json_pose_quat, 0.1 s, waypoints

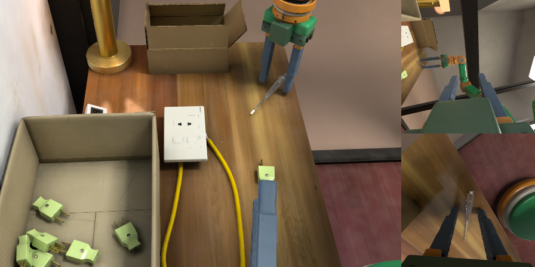R 240 -410 21, 8 10 -99, -80 60 0, 38. L 338 -16 218, -14 -97 19, 1 19 98, 39. Camera 423 257 642, -4 -66 -75, -100 5 1
{"right": {"position": [0.240, -0.410, 0.021], "rotation": [0.058, -0.444, 0.894, 0.030], "gripper": 0.038}, "left": {"position": [0.338, -0.016, 0.218], "rotation": [0.771, 0.633, -0.052, -0.050], "gripper": 0.039}}

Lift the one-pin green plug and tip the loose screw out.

{"right": {"position": [0.242, -0.401, 0.040], "rotation": [0.058, -0.389, 0.919, 0.028]}, "left": {"position": [0.338, -0.017, 0.218], "rotation": [0.769, 0.635, -0.048, -0.051]}}
